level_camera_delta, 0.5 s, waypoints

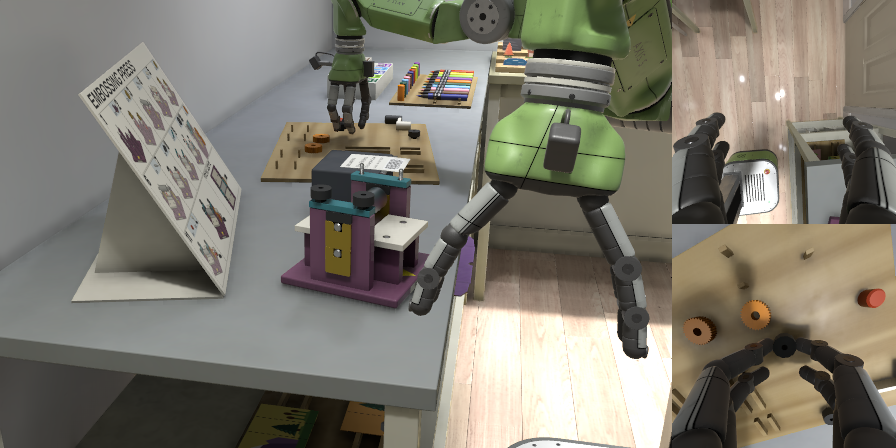R 28 385 1566, 0 100 -1, 42 1 91, 21, tips 19 -18 147, 18 20 148, -18 26 147, -18 -26 146. L 139 260 489, -13 97 -21, -96 -7 28, 126, tips 18 74 147, 18 -74 147, -18 -74 147, -18 74 147. Base. Camera 1229, 0 36 93, 100 0 0

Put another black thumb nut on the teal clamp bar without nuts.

R504412384500472500485t500505498i500491497m500501500r500500500 L500500500500500500500 B500500500
